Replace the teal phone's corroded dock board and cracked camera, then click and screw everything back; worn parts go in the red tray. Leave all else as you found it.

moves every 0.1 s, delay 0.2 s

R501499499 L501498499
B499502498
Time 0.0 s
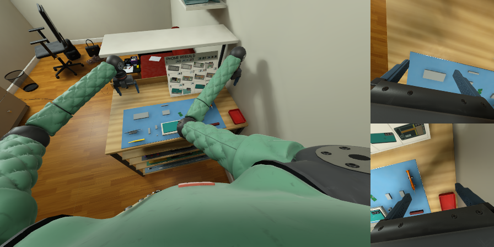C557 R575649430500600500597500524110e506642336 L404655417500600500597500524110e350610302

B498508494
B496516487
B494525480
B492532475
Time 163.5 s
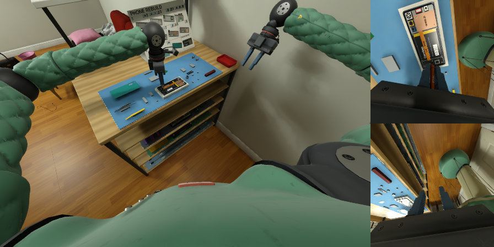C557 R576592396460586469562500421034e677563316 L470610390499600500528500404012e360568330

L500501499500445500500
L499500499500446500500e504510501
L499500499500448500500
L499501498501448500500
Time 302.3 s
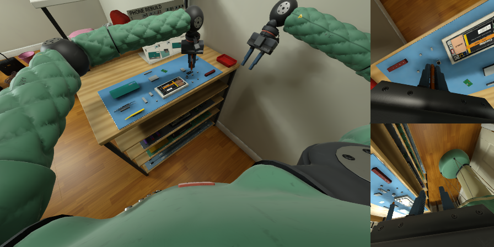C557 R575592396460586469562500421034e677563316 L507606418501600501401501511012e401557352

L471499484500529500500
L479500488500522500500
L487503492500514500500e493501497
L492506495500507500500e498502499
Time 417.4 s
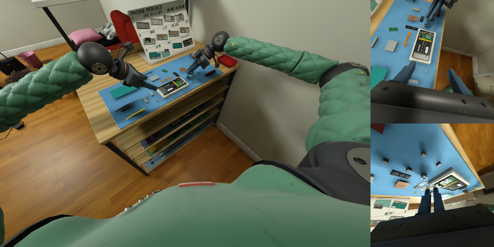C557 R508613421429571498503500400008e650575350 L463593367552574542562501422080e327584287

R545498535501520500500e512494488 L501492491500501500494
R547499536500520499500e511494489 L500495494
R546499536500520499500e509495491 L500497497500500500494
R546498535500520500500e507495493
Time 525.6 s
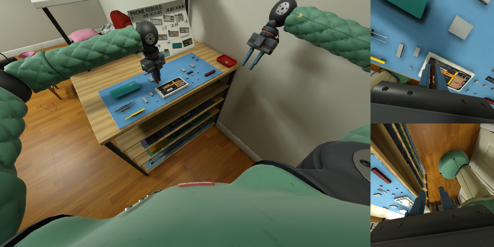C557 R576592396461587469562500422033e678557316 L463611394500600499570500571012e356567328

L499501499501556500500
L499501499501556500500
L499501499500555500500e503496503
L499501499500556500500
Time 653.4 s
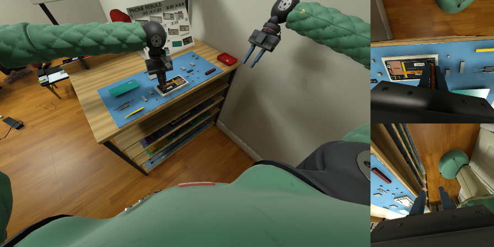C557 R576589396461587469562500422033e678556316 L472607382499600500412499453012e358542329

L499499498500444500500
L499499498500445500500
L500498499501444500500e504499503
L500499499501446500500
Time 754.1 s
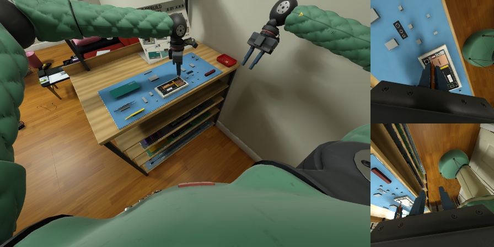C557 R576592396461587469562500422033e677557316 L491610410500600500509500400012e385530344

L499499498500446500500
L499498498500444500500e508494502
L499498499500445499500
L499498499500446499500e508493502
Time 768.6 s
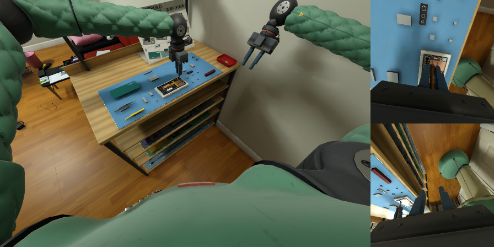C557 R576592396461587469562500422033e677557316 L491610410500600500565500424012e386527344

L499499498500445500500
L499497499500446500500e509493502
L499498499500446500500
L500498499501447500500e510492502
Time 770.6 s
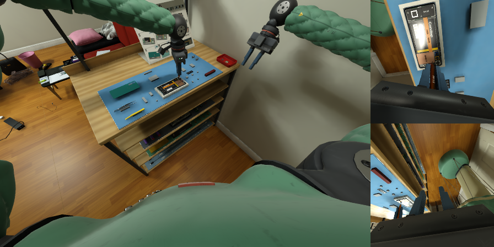C557 R576592396461587469562500422033e677557316 L492610410500600500474500596012e394508342

L499502499500553499500e496523506
L499501499500555499500
L500501499500555500500e499522506
L500501499500555500500
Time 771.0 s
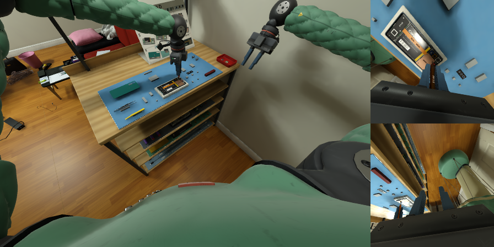C557 R576592396461587469562500422033e677557316 L491610410500600500536500593012e392512343

L500501499500555500500e499520505
L499501498500556500500
L499501499500556500500e500519505
L499501499499556499500
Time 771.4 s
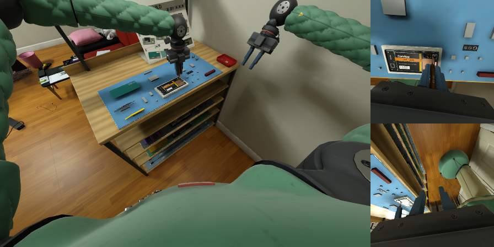C557 R576592396461587469562500422033e677557316 L492610410500600500593500538012e389519344

L499501499499554500500e503517505
L499501499500554500500
L500501499501556500500e502516504
L499501499500556499500e502515504
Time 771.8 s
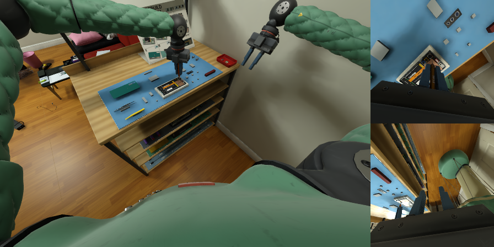C557 R576592396461587469562500422033e677557316 L492610410499600499591500458012e387524344

L499501499500555499500
L500501499500556500500e503516504
L500501499500554500500
L500501499500555500500e504513504
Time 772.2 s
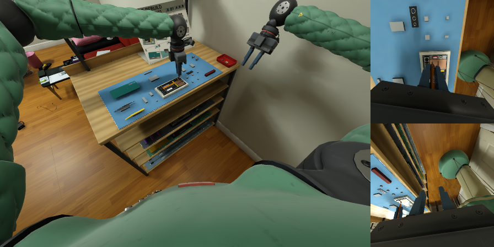C557 R576592396461587469562500422033e677557316 L491611410499600500530500405012e386529345

L500501499500556499500
L500501499500556499500e502514503
L499501498500556499500e503512503
L500501498500555500500
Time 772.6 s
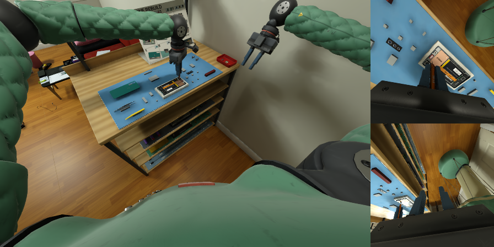C557 R576592396461587469562500422033e677557316 L492611410499600500451499413012e385532345

L500501499500555500500e505512504
L500501499500556500500
L500501498500554499500e503512503
L500501498500554499500
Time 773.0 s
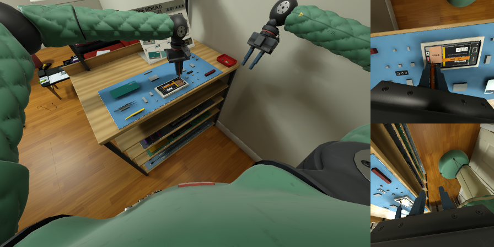C557 R576592396461587469562500422033e677557316 L492610410499600500403499477012e385535345

L500501498500555500500e504511503
L500501498500552500500
L500501499499540500500e505509503
L500501499499523499500
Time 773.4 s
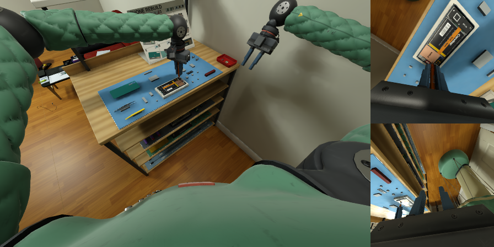C557 R576592396461587469562500422033e677557316 L492611410499600501416499555012e384537345

L500501498500511499500
hold
L500501498500501500500
hold
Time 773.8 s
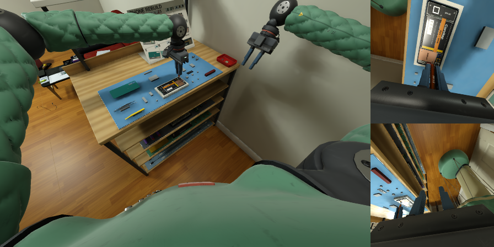C557 R576591396461587469562500422033e677557316 L492610410500600501437499578012e384539345

hold
L500499499500496499500
L500497499500489499500
L499497499500472500500e507498503
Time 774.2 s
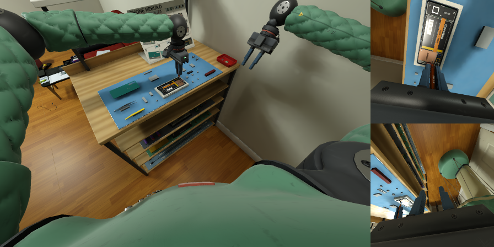C557 R576591396461587469562500422033e677557316 L492610410499600500437499578012e384538345

L499497498500455500500
L500497498500447500500e507498503
L499498498500446500500
L499498499500445500500e507498503
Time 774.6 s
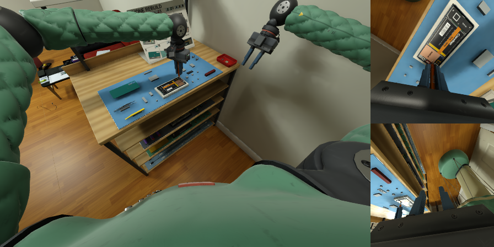C557 R576591396461587469562500422033e677557316 L492610410500600500408500538012e384537345

L500499499501446500500
L500498500501445500500e508496503
L499499499500445500500
L499498499500445500500e508496503
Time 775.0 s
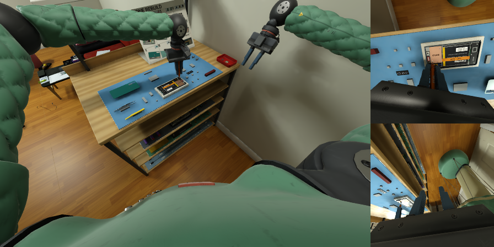C557 R576592396461587469562500422033e677557316 L492610410500600501409500459012e384535345

L499498498500445500500
L499498499500445500500e508496503
L499500499500446500500
L499498499501446500500e506497502
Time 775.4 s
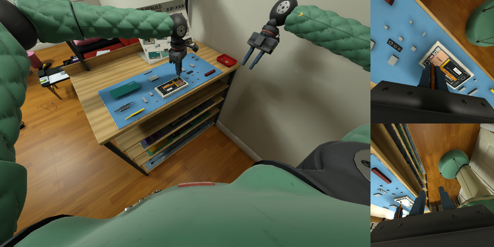C557 R576592396461587469562500422033e677557316 L492610410499600500469500405012e385531345

L499498499501445500500e507495502
L499498499500446499500
L500499498500446499500e508497503
L499498498500446500500
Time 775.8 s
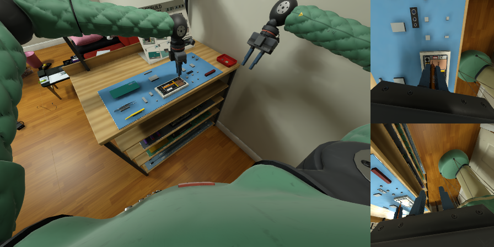C557 R576592396461587469562500422033e677557316 L492610410499600501548501412012e386528344

L499497499500446500500e510494503
L499499499500446500500
L500498498500446500500e509493502
L500498498501445500500
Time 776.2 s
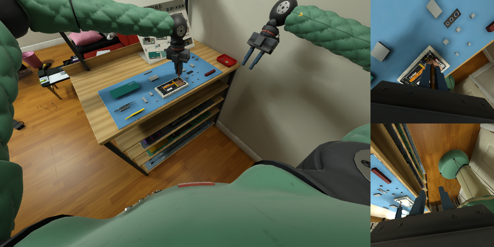C557 R576592396461587469562500422033e677557316 L491610410499600500597501475012e387524344

L500498499501445500500e509493502
L499499499500446499500e510492502
L499498499500445499500
L500498499500445500500
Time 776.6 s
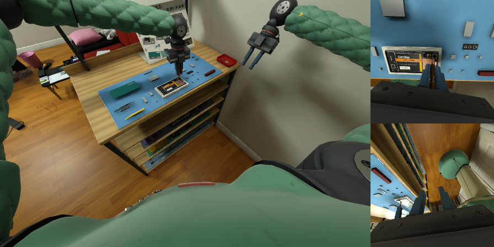C557 R576592396461587469562500422033e677557316 L492610410499600500584501554012e389519344

L499499498500446500500e512491502
L499498499501446500500
L499497499501448500500e514489502
L500498498500465500500
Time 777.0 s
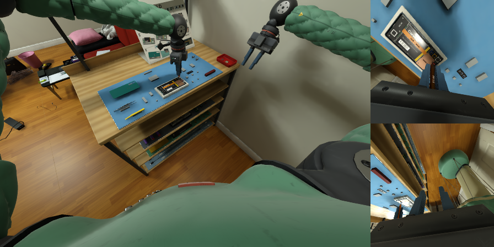C557 R576592396461587469562499422033e677557316 L491610410500600500518500598012e392513343

L499498498500482500500
L499499499500493500500
hold
hold
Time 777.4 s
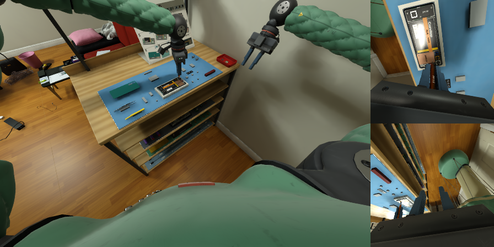C557 R576592396461587469562500422033e677557316 L491610410500600500473500596012e394508342

hold
L499500498500501500500
L499502498500506500500
L499502499500524500500
L499501499500544499500e498520506
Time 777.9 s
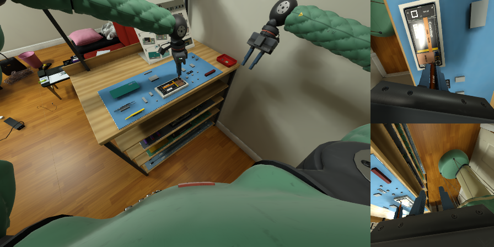C557 R576592396461587469562500422033e677557316 L492610410500600500474500597012e394508342

L499501499500554499500
L499501499500555500500e498522506
L499501499500555500500
L500501499500555500500e499522506
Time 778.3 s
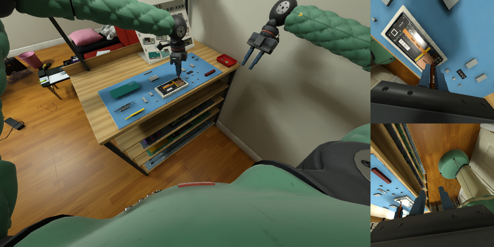C557 R576592396461587469562500422033e677557316 L491610410500600500537500593012e392513343

L500501499500556499500
L500501499500555499500e500520505
L499501499500555500500
L499501499500555500500e502518505
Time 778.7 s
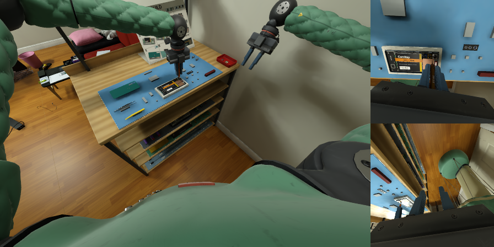C557 R576592396461587469562500422033e677557316 L491611410500600500593500536012e389519344

L500501499500556500500
L500501499500556500500e503516505
L500501499500555500500
L500501499500556499500e501518504
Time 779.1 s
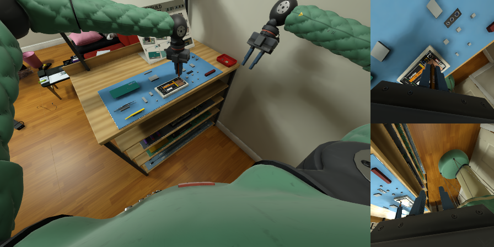C557 R576591396461587469562500422033e677557316 L491610410499600500590501457012e387524344

L499501499500555499500e502516504
L500501499500555500500
L500501498500556500500e503515504
L500501498500555500500
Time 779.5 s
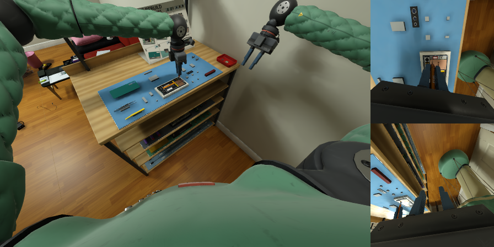C557 R576592396461587469562500422033e677557316 L491610410499600500530500405012e386528345

L500501498499555500500e502515503
L500501498499555500500e505512504
L500501498499556499500
L500501498499555499500e503512503
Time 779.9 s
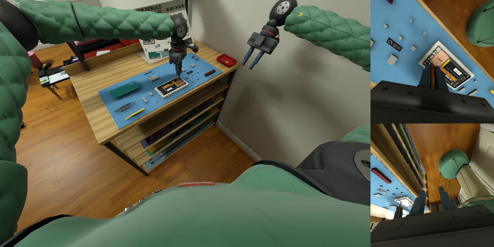C557 R576592396461587469562500422033e677557316 L492610410499600501451500413012e385532345

L499501498500555500500
L500501498500555500500e505513504
L500501498499555500500
L499501498499555500500e504510503
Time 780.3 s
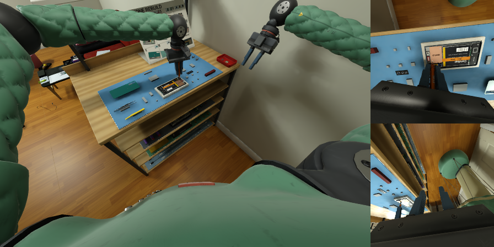C557 R576592396461587469562500422033e677557316 L492610410500600501403500477012e384535345

L499501498500556500500
L499501498500554500500e504510503
L499501498500540500500
L499501498499523500500
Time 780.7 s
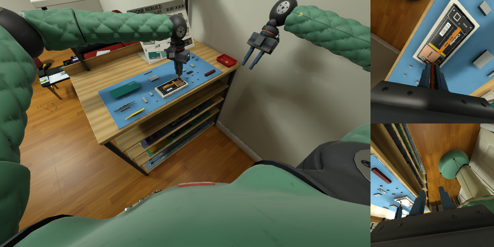C557 R576592396461587469562500422033e677557316 L492611410500600501417499555012e384537345

L499501498500511500500
hold
hold
L499495498
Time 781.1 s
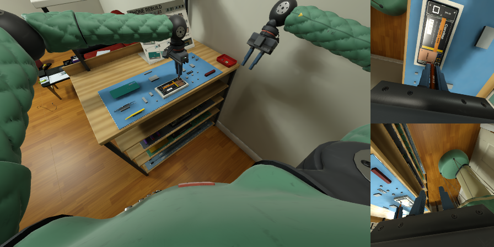C557 R576592396461587469562500422033e677557316 L492611410500600501437500578012e383539345

L499489498
L499484499499497500500
R498498499500500500497 L498483499499492500500e506494502
R493497500500500501500 L496486498498484501500e506494502
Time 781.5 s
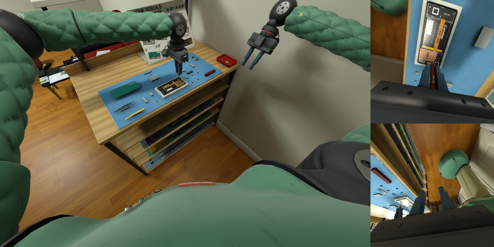C557 R576592396461587469562499422033e677557316 L491608410500600500437500578012e383538344

R485496503 L494490498497475501500e505498502
R471494507498500502500 L492493498496468500500e503498501
R458492510497500503500 L491492499496464500500
R451490512497500504500e473508540 L491491499495463500500
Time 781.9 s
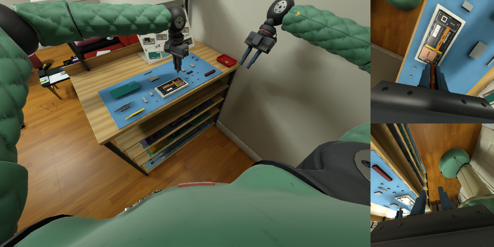C557 R571591397460586468562500422030e676557318 L490603409500600497417502556012e383534344

R448489513497500505500e470507541 L492491498495462500500
R446489512497500505500e467508542 L492490498496462501500
R445490512497500504500e464511542 L492491497495462501500
R447488513497500504500e463510540 L492491497495462499500
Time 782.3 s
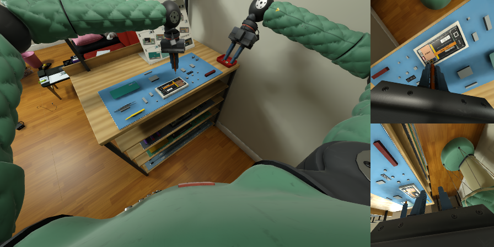C557 R550588403455581464562500422030e666561333 L486601409503599490400504503012e381532342

R446489514497500505500e461508539 L492491498495462497500
R447490513497501505500e461508536 L492493497495463495500
R445489513497501505500e459508535 L493493496496463493500
R446488513497500504500e457506534 L493494496496463491500
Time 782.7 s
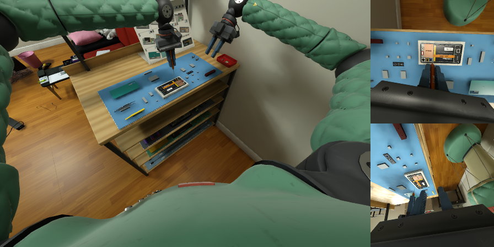C557 R527584409450576459562499422030e652563349 L483597409512598487415504448012e377530340

R447489513497500504500 L493494496497463489500
R448491512497500505500 L492495496498464487500e472511483
R450494509497501504500 L492495496498465486500e471510481
R455501502498501503500 L492494496498465485500e471508479
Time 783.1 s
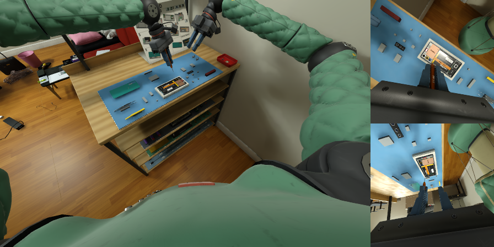C557 R505579415445571456562499422030e635564363 L481595407532595494456509411012e366531333

R460509495499500503500 L492495496499465485500e473508479
R468517488 L492495497499465485500e475506479
R475521484 L491495497498466486500e478501480
R482519485 L491495497498469487500e483497483
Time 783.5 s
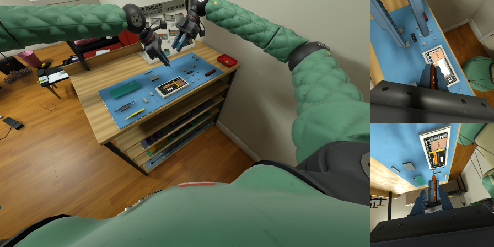C557 R486582416442567453562500422030e622567371 L478594406550586515510511401012e353532322

R487514489 L492495498499473489500
R492507493 L493496499499480492500
R495504495 L495497499499486494500
L497498498499491496500
